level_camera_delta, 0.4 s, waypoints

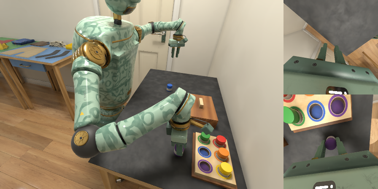R 149 459 319, 15 99 -5, -30 -1 -95, 33. L 257 349 1044, -1 100 1, -98 -1 -21, 24. Base. Camera 1298, 1 56 83, 100 -1 0

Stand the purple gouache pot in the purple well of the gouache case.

R504463497499500500495 L500500500 B500500500
